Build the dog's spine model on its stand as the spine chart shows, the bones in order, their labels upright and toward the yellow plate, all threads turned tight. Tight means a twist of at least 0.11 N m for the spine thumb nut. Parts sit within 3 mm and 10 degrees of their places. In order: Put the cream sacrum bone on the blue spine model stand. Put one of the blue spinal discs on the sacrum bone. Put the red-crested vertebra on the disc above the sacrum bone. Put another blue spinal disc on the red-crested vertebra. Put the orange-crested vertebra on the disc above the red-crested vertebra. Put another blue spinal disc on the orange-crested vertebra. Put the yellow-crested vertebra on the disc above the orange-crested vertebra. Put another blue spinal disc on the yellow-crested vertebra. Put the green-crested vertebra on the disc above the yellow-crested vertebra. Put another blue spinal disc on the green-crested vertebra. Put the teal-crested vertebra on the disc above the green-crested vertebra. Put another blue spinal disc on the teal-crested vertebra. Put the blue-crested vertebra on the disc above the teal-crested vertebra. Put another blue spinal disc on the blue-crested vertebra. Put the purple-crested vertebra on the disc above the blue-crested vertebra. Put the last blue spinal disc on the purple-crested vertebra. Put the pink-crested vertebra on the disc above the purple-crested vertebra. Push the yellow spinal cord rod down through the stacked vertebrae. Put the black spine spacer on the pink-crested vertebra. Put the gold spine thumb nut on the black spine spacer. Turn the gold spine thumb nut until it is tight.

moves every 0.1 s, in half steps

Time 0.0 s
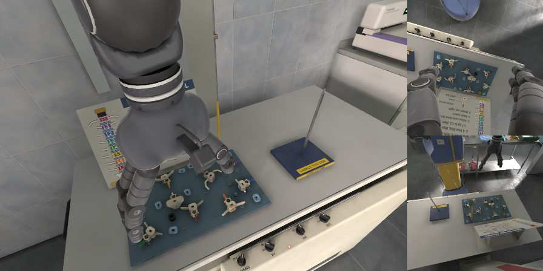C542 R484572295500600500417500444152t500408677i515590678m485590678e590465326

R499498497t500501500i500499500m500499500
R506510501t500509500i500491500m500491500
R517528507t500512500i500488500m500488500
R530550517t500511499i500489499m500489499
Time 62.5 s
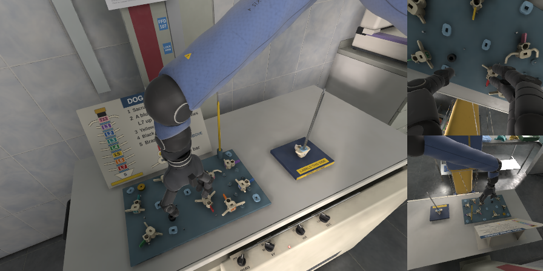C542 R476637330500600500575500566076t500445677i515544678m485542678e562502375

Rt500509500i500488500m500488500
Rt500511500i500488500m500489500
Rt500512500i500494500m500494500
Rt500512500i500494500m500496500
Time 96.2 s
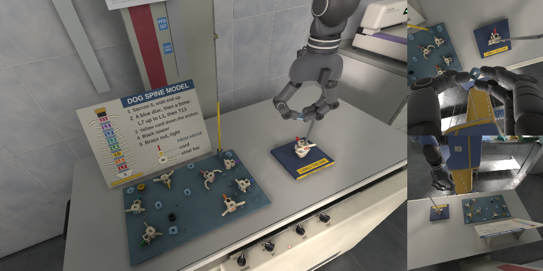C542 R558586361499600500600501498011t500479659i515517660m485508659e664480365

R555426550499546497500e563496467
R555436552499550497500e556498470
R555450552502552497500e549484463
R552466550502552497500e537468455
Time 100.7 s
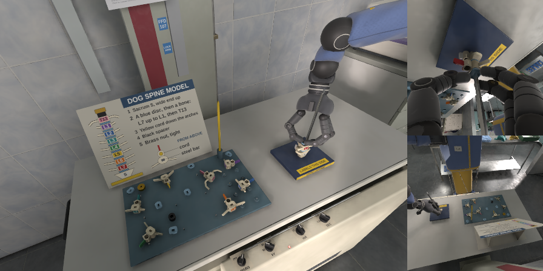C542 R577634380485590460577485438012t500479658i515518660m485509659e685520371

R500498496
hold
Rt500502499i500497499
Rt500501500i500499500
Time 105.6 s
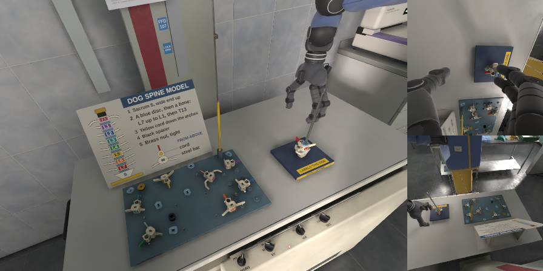C542 R578617407495599486533488406095t500436677i515554678m485553678e679507371

R438500499504536493500t500509500i500488500m500488500
R438504492503534495500t500510500i500488500m500488500
R440508484505532496500t500510500i500488500m500488500e454498520
R441508478505530496500t500509500i500488500m500488500
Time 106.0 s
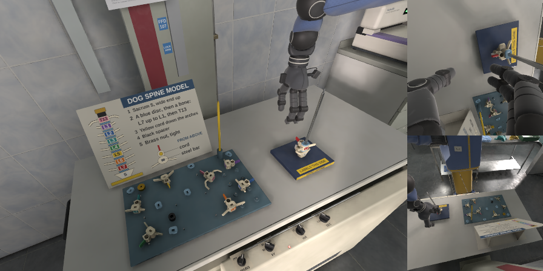C542 R565619405496599489508490401069t500447677i515539678m485538678e668506376

R444510473505528496500t500511500i500488500m500490500
R446512469502526497500t500512500i500495500m500495500
R448512466502522497500t500512500i500496500m500497500
R450514462504522498500t500512500i500498500m500498500e462506515
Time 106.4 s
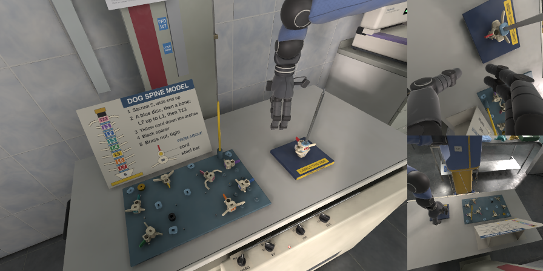C542 R553622399498600492489491401047t500461677i515531678m485531678e658507380

R452512459503520499500t500503499i500496499m500496499e465504512
R454512455503520499500t500510497i500490498m500490498
R456512456501518498500t500502500i500499500m500499500
R457514455501516498500t500510498i500496499m500496499
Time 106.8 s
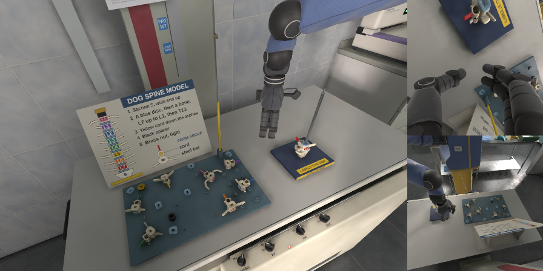C542 R544625391498600493475493403034t500469676i515526677m485525677e649507383

R460512454503516499500t500500501i500505501m500505501
R462510450503516499500e465506510
R462510449501514498500e465504510
R463510447501514498500e460506509
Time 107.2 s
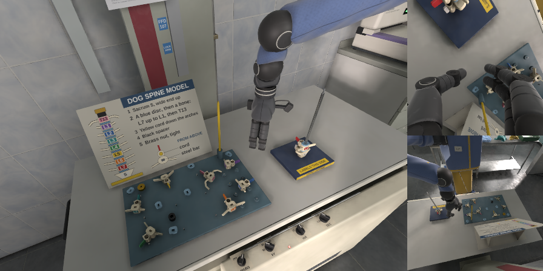C542 R535628381499600495464495407037t500469676i515529678m485529678e640508385

R463510447501514498500e462510510
R465510448502512501500e466508508
R466510446502512501500
R467508444500512500500
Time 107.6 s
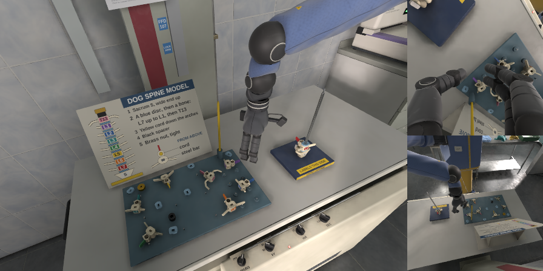C542 R528631370499600497455496411037t500469676i515529678m485529678e631509387

R467506444501512498500
R469508445501512498500
R468508443500510500500
R469508441500510500500e452506503
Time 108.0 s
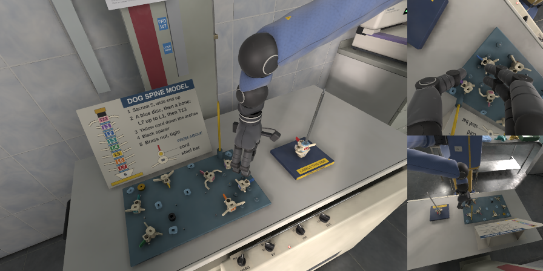C542 R521633358500600497448497415037t500469676i515529678m485529678e621510388

R470506444503510499500e451500502
R470504444503510499500e451504502
R471506442500510500500e453508501
R473506443500510500500
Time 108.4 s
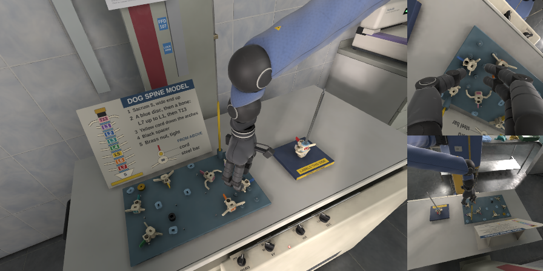C542 R515635347500600498441499419037t500469676i515529678m485529678e609510388

R473506443500510500500
R473506443502510501500
R474506444503510499500
R477506448501510498500
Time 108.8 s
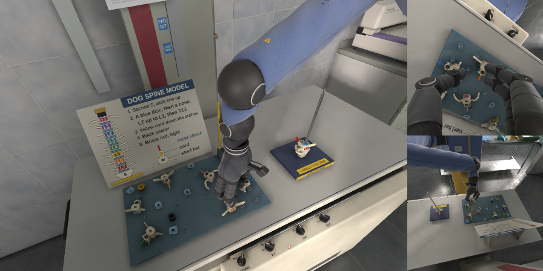C542 R510637335500600500435500424037t500469676i515529678m485529678e596511387

R482506460500508500500
R488504472
R496502486500502500500
R499500495
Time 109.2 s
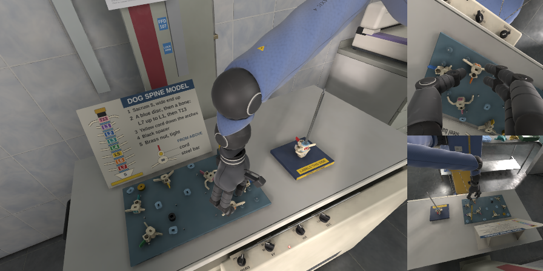C542 R508638331500600500433500426037t500469676i515529678m485529678e590512387

hold
hold
R499508495e501506503
R499520495500498500500e498512503
R499528495
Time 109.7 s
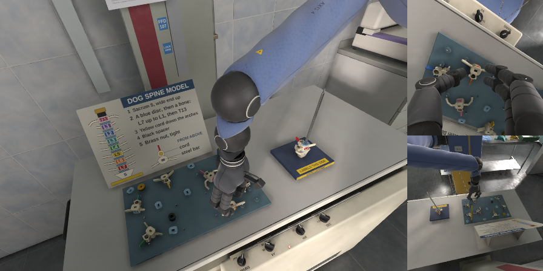C542 R507640330500600500433500425037t500469676i515529678m485529678e589513387

R499528497
R501524498
R501518498
R499512497
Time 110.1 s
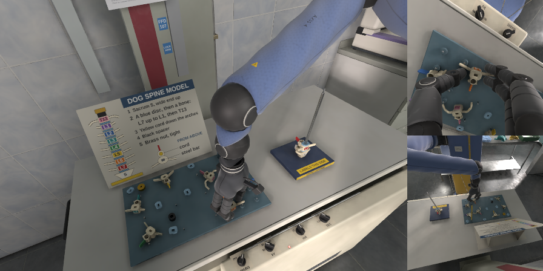C542 R508646330501600499434500425037t500469676i515529678m485529678e588518388

R499506497
R499502497
hold
hold
hold
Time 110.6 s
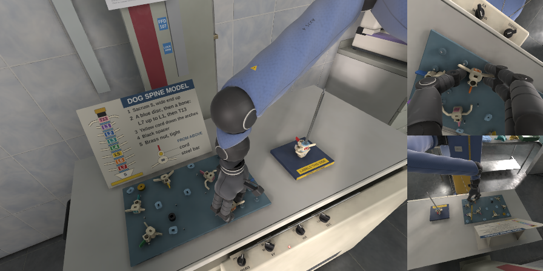C542 R508647330500600500434500425037t500469676i515529678m485529678e588519388

R498498499502494501500t500507500i500492500m500492500
R498498499500488500500t500511500i500489500m500489500
R499498497500490500500t500511500i500488500m500489500
Rt500501500i500499500m500499500
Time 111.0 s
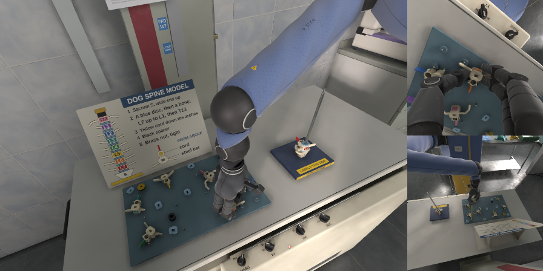C542 R508647330500600500438500421021t500477677i515520678m485521678e588519388

R499498497t500502499i500500499m500499499
Rt500503498m500498498
Rt500506498i500496499m500494498
hold
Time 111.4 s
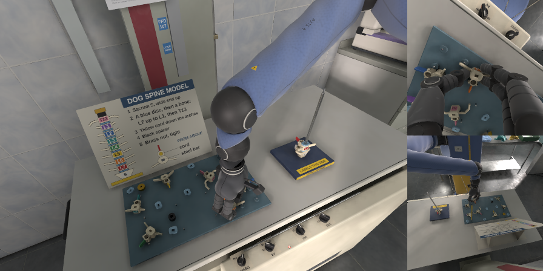C542 R508647330500600500438500421020t500478676i515519677m485522678e588519388

R499494497
R499488497t500504499i500499500m500495499
R499480497
R499474497
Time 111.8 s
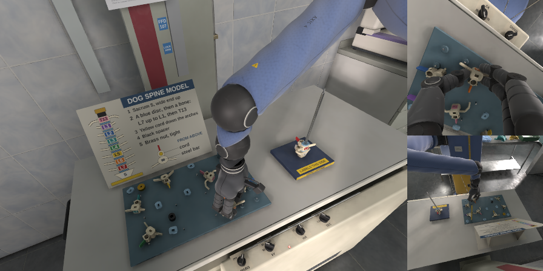C542 R508645330500600500438500421019t500478676i515518677m485522678e588517388

R499468497e511478497
R499466497e512472495
R499468497
R499474497
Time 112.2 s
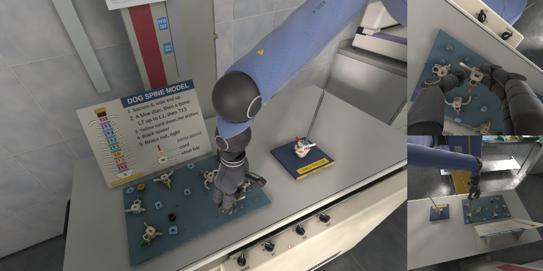C542 R507639330500600500438500421019t500478676i515518677m485521678e590512387

hold
R498494499
hold
hold
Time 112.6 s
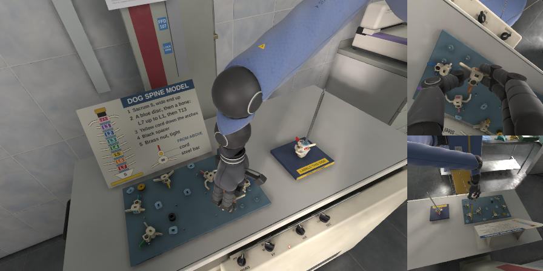C542 R507637330500600500438500421019t500478676i515518677m485521678e590511386

R504478500
R509454508
R520436521500502500500
R532432532
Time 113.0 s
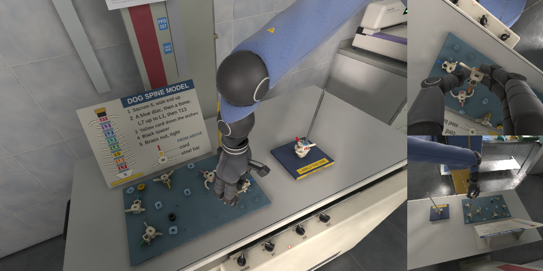C542 R510629333500600500438500422019t500478676i515518677m485522678e596506386

R543430541e588458495
R551430548500502500500t500505498i500498499m500494498e597458491
R556432548t500506498i500497499m500493498
R557432549
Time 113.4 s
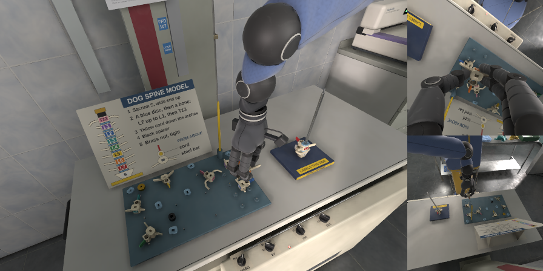C542 R521615343499600500437499422018t500479676i515517677m485521678e616497384

R557432546499502497500
R558432544e593472479
R559432543501502498500e590474475
R561430542501504498500e591478474
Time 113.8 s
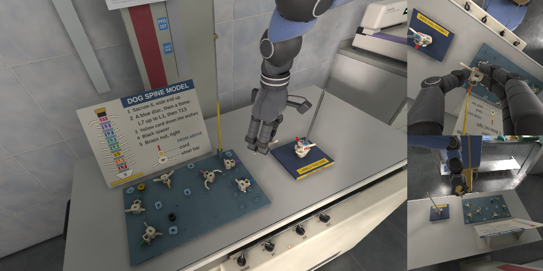C542 R534600353499600500436499423018t500479676i515517677m485521678e637491379

R561432539e585482472
R561432539501504498500e581484470
R562432537501504498500e578486468
R563430536499504497500e576488467
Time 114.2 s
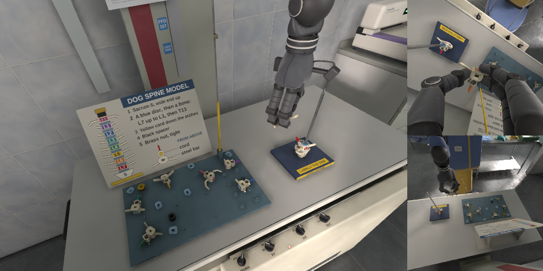C542 R547586362499600500434499425018t500479676i515517677m485521678e655487372

R563432536499504497500e571486464
R566434538501506498500e570474455
R569438537502508497500e567462446
R571444536501508498500e564458440
